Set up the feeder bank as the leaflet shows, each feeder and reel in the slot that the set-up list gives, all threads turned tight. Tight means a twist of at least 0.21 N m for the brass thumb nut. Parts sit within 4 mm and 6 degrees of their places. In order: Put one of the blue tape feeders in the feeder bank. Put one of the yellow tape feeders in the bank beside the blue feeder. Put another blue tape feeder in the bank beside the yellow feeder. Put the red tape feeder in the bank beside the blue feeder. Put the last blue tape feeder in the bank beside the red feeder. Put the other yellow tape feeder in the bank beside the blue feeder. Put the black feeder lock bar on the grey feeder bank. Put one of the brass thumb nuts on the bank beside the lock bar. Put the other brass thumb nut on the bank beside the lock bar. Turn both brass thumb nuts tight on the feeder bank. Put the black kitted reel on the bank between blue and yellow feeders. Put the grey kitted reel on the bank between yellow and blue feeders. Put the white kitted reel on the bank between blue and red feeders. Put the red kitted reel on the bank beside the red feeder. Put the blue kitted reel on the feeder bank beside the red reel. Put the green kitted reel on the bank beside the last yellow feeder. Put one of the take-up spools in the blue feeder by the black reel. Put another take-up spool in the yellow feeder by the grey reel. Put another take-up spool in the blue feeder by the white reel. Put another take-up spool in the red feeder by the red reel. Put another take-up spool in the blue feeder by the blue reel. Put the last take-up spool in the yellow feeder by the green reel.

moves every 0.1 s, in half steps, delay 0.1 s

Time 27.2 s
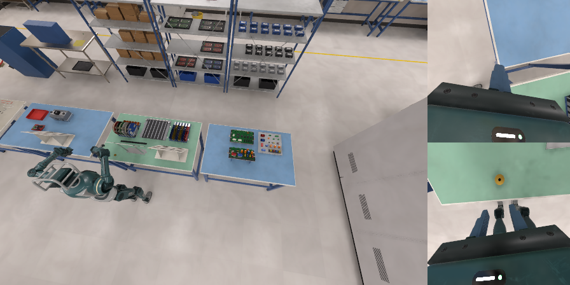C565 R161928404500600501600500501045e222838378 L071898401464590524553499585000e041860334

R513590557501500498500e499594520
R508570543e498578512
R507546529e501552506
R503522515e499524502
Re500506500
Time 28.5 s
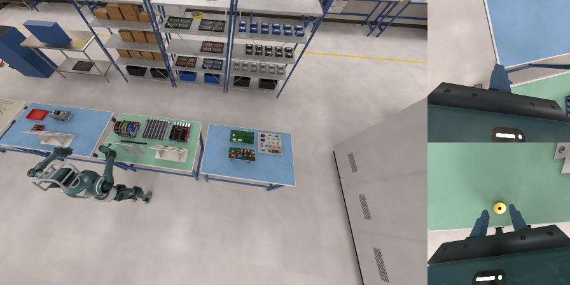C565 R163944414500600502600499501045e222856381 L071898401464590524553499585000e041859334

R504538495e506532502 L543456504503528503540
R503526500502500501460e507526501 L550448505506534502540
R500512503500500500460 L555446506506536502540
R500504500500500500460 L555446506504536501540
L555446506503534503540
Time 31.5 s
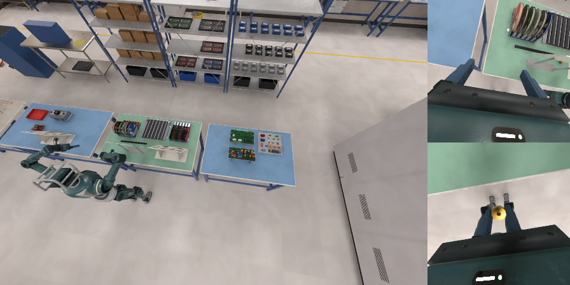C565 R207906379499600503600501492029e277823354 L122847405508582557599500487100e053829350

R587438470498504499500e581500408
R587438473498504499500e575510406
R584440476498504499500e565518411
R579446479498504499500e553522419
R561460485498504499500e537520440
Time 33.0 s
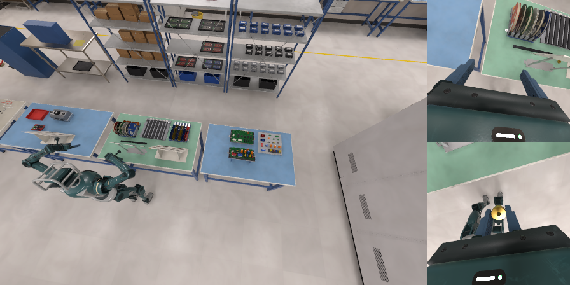C565 R240885368500600502599500484029e301829322 L127846407510582557599499484100e056829354

B503486466
B503483459
B504481453
B504479447
B505477442
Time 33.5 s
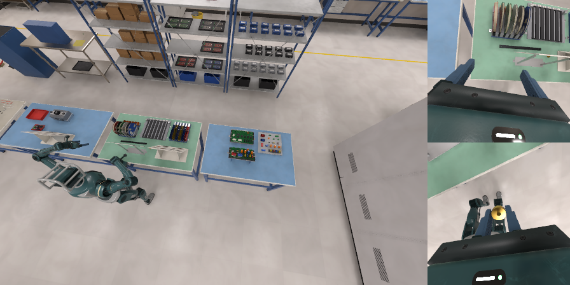C565 R259885357500600502595500469029e312829302 L154846413518582554595500469100e075829372

B505475437
B505472432
B505470427
B505469423
B505468420
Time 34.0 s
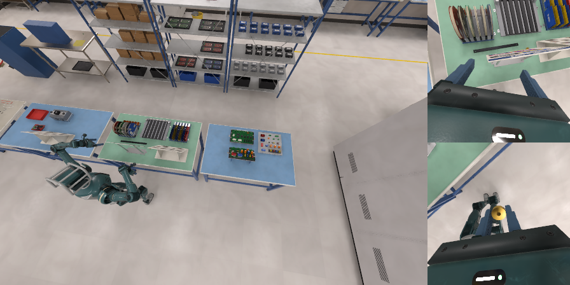C565 R285885333501600502584501446029e323829266 L198846414531582548584500446100e111829394

B505467417
B505466415
B506465414
B506465413
B506464412
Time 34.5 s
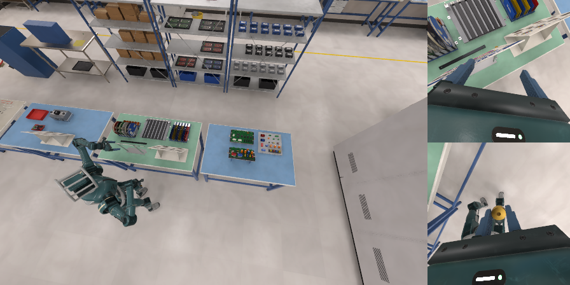C565 R308885296501600502564501423029e323829221 L249846400544582536564500423100e161829407

B505464412
B505465412
B505466413
B506466415
B506467418
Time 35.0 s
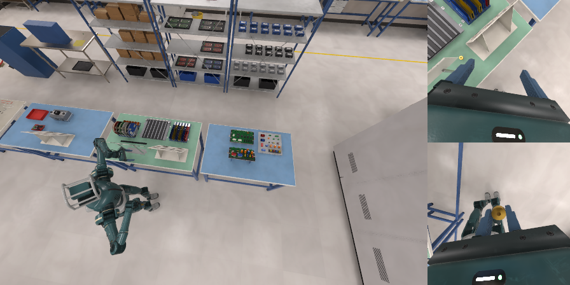C565 R318885252502600501536501407029e310829176 L295846369553582520536500407100e213829404

B506468421
B505469425
B505471428
B505473433
B505475437
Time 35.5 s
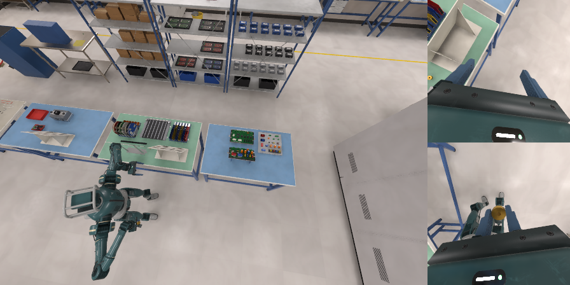C565 R316885214502600501510501401029e288829143 L325846333557582505510500401100e256829388

B504477443
B504479448
B503482454
B503484461
B503487468
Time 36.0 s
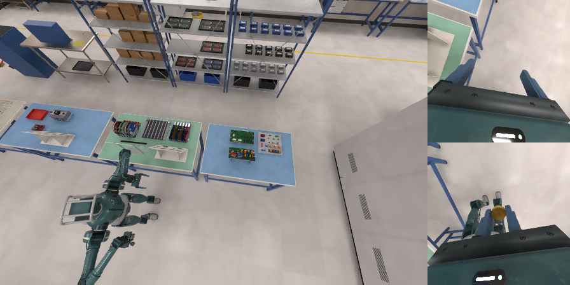C565 R309885189502600500492501400029e268829125 L339846305557582495492500400100e281829372

B503490474
B502493481
B501495488
hold
hold
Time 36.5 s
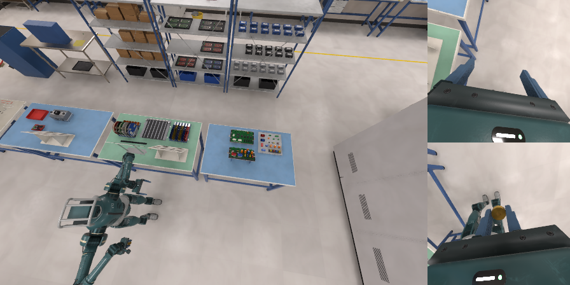C565 R306885181502600500486501401029e261829120 L343846295557582492486500401100e289829365

hold
hold
hold
hold
B501500500
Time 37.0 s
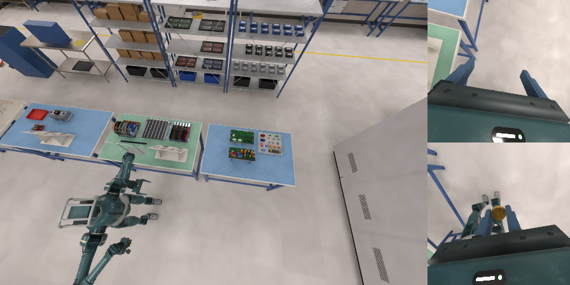C565 R306885182502600500486500401029e261829120 L343846295557582491486500401100e289829365

B505500500
B511500500
B517500500
B523501500
B528501500
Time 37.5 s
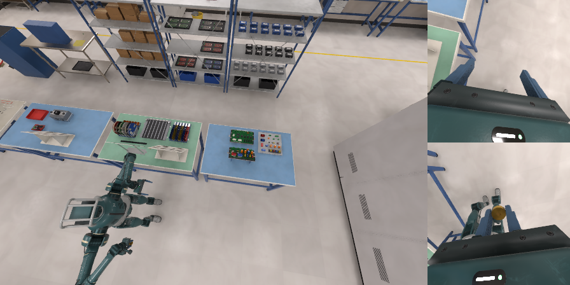C565 R312885181502600500486500401029e267829119 L349846294557582491486500401100e295829364

B533501500
B539501500
B544501500
B549501500
B553501500
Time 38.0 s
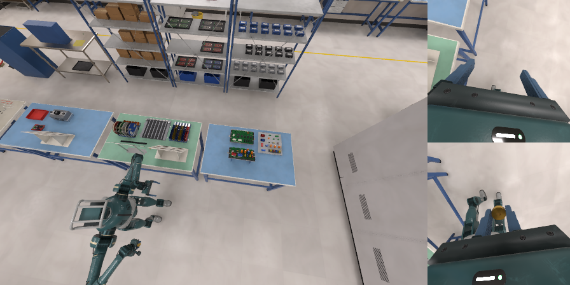C565 R333885178502600500486500401029e288829117 L370846292557582491486500401100e316829362

B557502500
B560502500
B564502500
B568501500
B570501500
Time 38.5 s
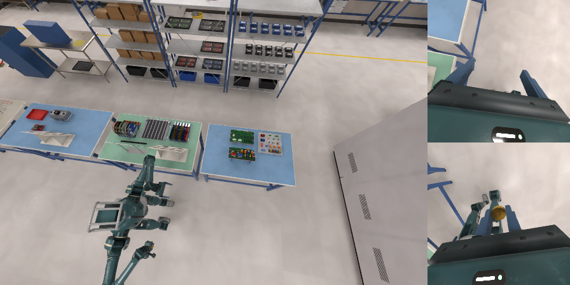C565 R365885175502600500486500401029e320829113 L402846288557582491486500401100e348829358

B572502499
B574502499
B576502500
B577502500
B577502500
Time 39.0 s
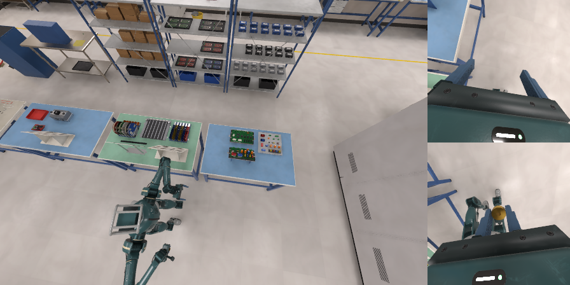C565 R404885170502600500486500401029e359829108 L441846283557582491486500401100e387829353

B577502500
B577502500
B576502500
B575502500
B573502500
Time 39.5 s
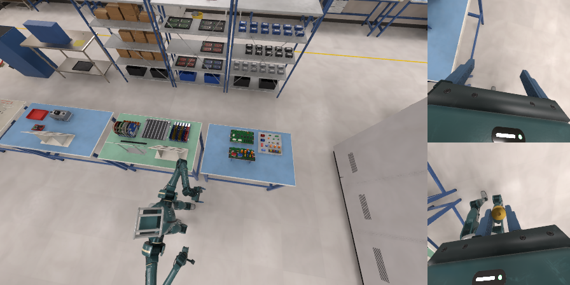C565 R443885165502600500486500401029e398829103 L481846278557582491486500401100e426829348

B571502500
B568501500
B566501500
B562501500
B559502500
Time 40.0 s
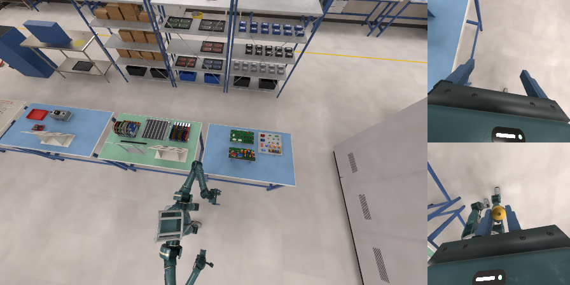C565 R478885160502600500486500401029e434829099 L516846273557582491486500401100e462829344

B555502500
B550501500
B545501500
B541501499
B536501499
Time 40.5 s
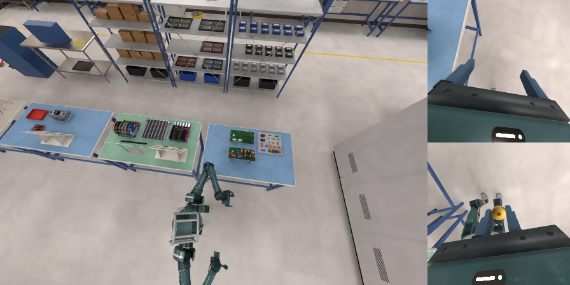C565 R504885157502600500486500401029e459829096 L541846270557582491485500401100e487829341

B530501500
B524501501
B519500500
B513500500
B507500500
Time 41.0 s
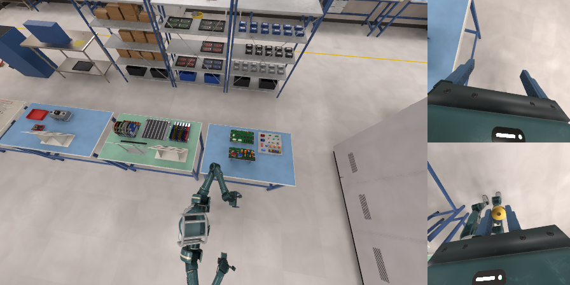C565 R516885156502600500486500401029e471829094 L553847269557582491485500401100e499829339

B504500500
B505500500
B510500500
B516501500
B523501500
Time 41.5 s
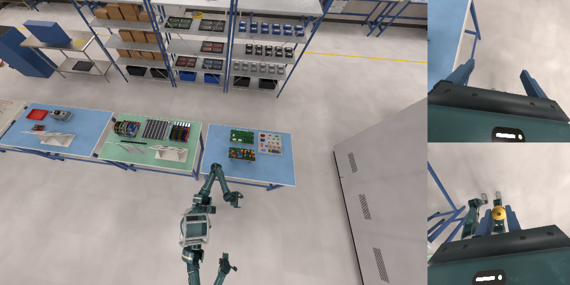C565 R520885155502600500486500401029e475829093 L557846268557582491486500401100e503829339

B529501501
B534501501
B539501501
B544501501
B548501501
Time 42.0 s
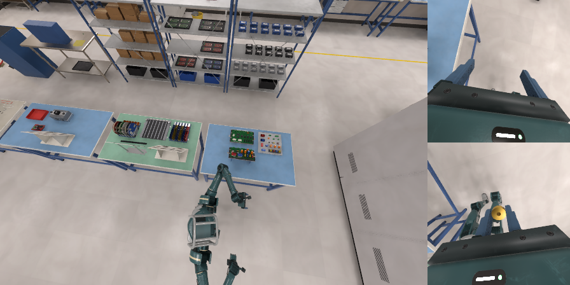C565 R538885153502600500486500401029e494829091 L575846267557582492486500401100e521829337

B553501501
B557501501
B561502501
B564502501
B568502501
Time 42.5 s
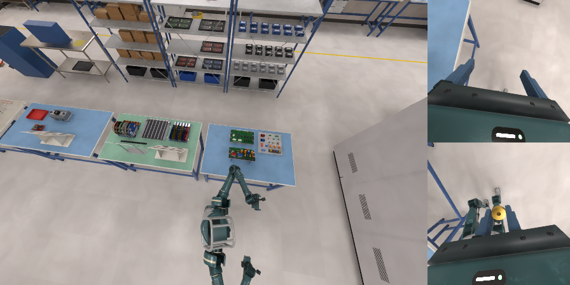C565 R569885150502600500486500401029e524829088 L605846263557582492486500401100e551829333

B571502501
B573502501
B574502502
B575502502
B577502502
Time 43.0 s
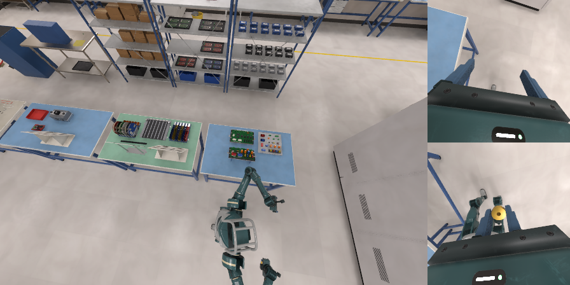C565 R607885146502600500487500401029e563829084 L643846260557582492487500401100e588829329

B577502501
B577502501
B577502501
B576502502
B575502502
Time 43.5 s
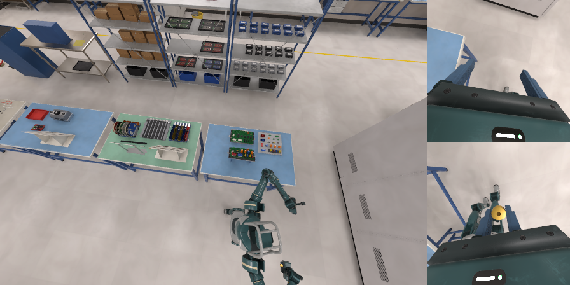C565 R647885142502600500487500401029e604829079 L683846256557582492487500401100e628829325

B572502501
B570502501
B567502501
B565502501
B561502501
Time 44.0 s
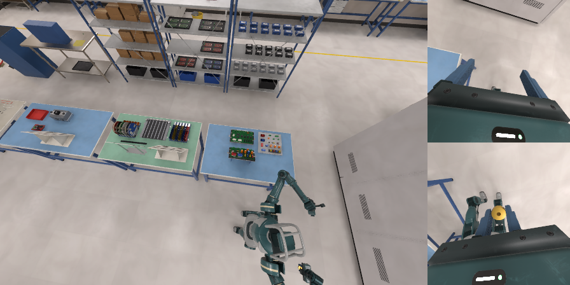C565 R684885138502600500488500401029e640829076 L719846253557582493488500401100e663829322

B557501501
B553501501
B549501501
B544502501
B538501501
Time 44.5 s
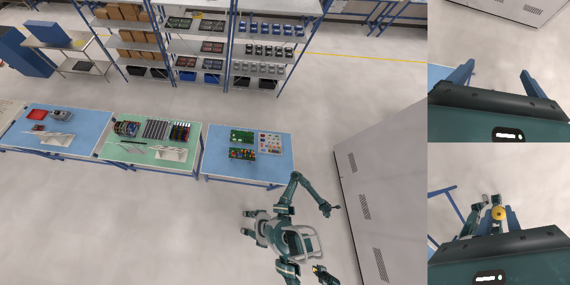C565 R711885136502600500488500401029e668829073 L746847250557582493488500401100e690829319

B533501501
B528501501
B522501500
B516500500
B511500500
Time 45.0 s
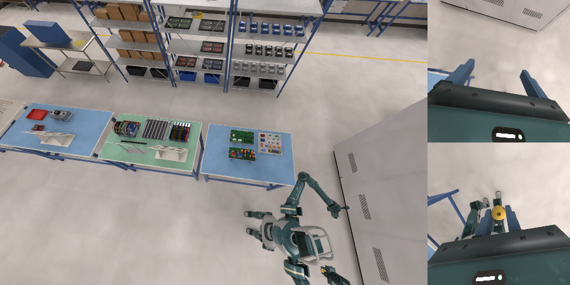C565 R725885135502600500488500401029e681829072 L760847249557582493488500401100e703829318

hold
B503500502
B505499505
B511498509
B516498513
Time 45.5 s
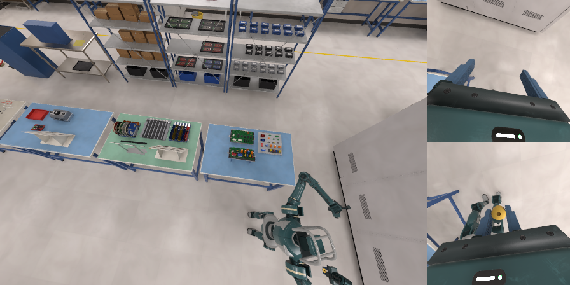C565 R728885135502600500490500401029e686829072 L761846250557582494490500401100e705829318

B521497517
B525497520
B529496524
B534495528
B538495532
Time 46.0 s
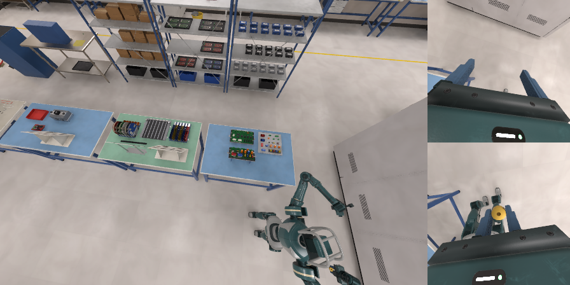C565 R747885138502600500497500400029e710829071 L770846255557582498497500400100e709829318

B542495535
B546495538
B550494541
B554493544
B557493547
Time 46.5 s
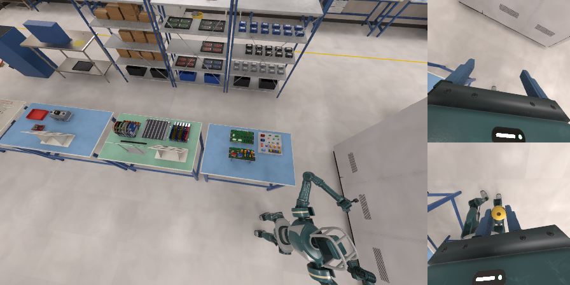C565 R779885146502600501512500401029e751829075 L786846265557582506511500401100e715829319

B560493550
B563494552
B566493555
B568493557
B570493558
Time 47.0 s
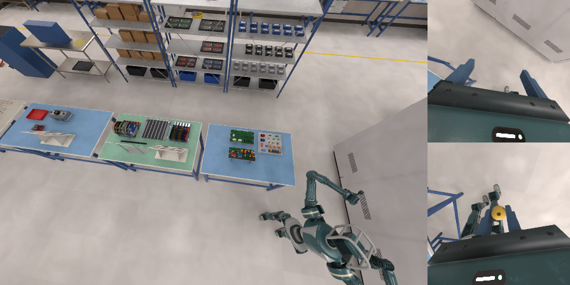C565 R819885165502600501531500405029e806829090 L803846283555582517530500405100e724829323

B572493560
B574492561
B576492563
B577492563
B577493564
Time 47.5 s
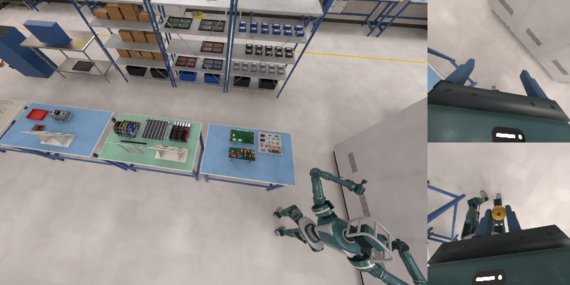C565 R861885196501600501551501414029e865829120 L819846307550582529551500414100e733829328

B578493564
B578493565
B578492565
B578492565
B577492564
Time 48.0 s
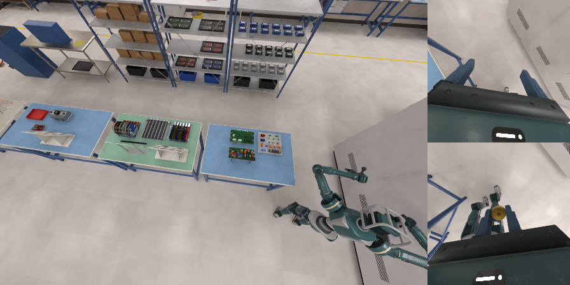C565 R896885238501600502570500428029e917829165 L829846336541582540570500428100e740829336

B576493563
B575493562
B574492561
B572492559
B569493558
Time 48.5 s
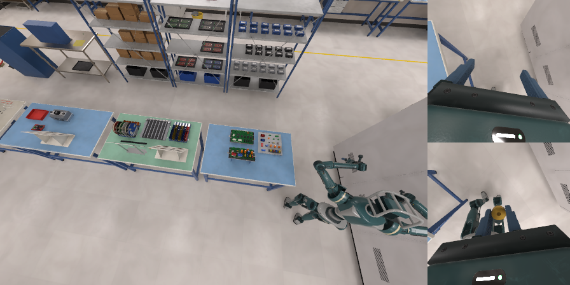C565 R920885284501600502584500446029e957829218 L832846366532582548584500446100e746829346

B567493556
B565493554
B562493551
B559494548
B555494546
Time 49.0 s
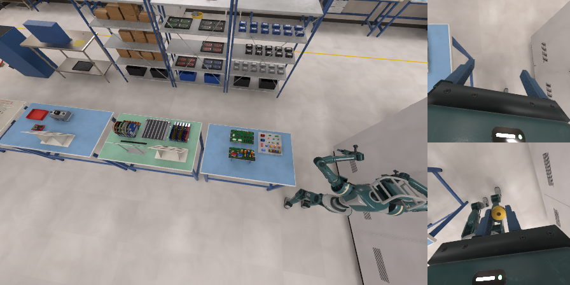C565 R931885328500600502593500463029e980829269 L830846391522582553593500463100e749829354

B552494543
B548494540
B544494537
B540495534
B536495530
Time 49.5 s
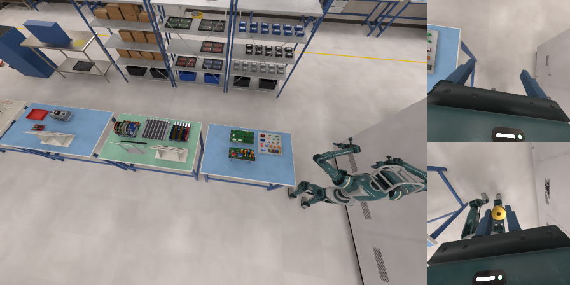C565 R934885360500600502597500476029e991829310 L825846408514582556597500476100e750829361

B532496526
B528496523
B523497519
B518497515
B513498511
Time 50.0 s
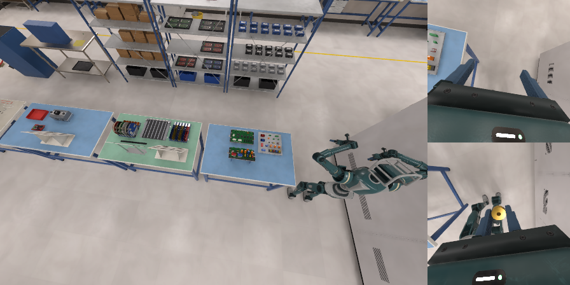C565 R934885378500600502599500484029e994829330 L821847418510582556599500484100e750829364

B509498508
hold
hold
hold
hold
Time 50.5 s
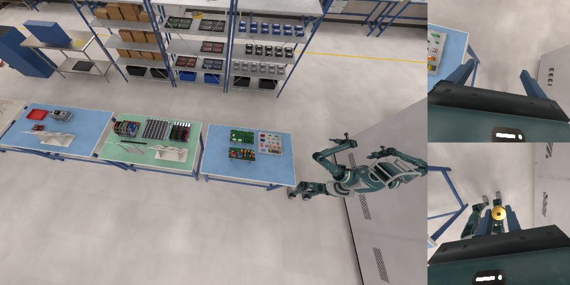C565 R933885382500600502599500485029e995829337 L820846419509582557599500485100e750829365

hold
hold
B501499501
B504498503
B507497505
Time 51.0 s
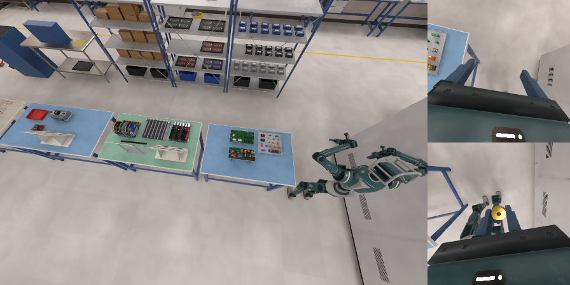C565 R934885382500600502599500486029e995829337 L820846419509582557599500486100e750829365

B511496507
B514494510
B518493512
B521491515
B525490517
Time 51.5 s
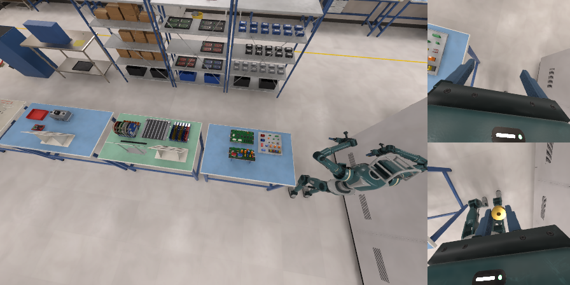C565 R935885392500600502599500490029e999829350 L820846425506582557599500489100e752829368

B528489519
B531488521
B534486524
B537485526
B540484528
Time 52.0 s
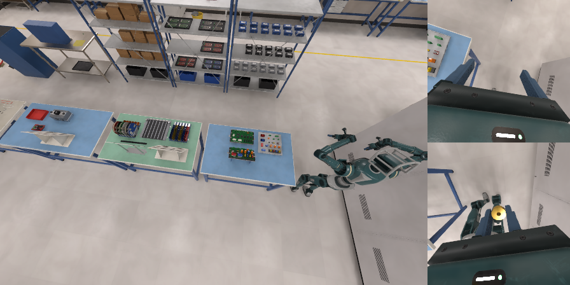C565 R937885413500600502600500498029e999829376 L820846436502582557600500498100e757829374

B543483529
B546482531
B548482533
B551481536
B553479537
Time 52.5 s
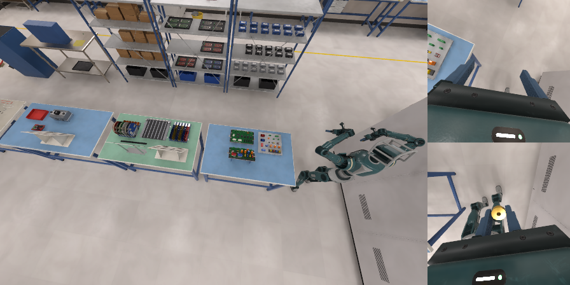C565 R937885443499600502600500509029e999829414 L819846453495582557600500509100e763829384

B556478539
B558478540
B561477542
B563476543
B564476544
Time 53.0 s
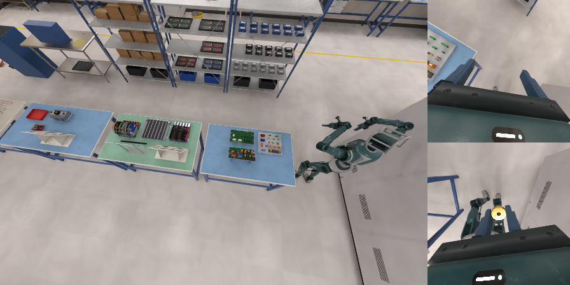C565 R933885481499600502597500524029e999829463 L813846473487582556597500524100e769829397

B566475545
B567475546
B569474547
B570474548
B572473549
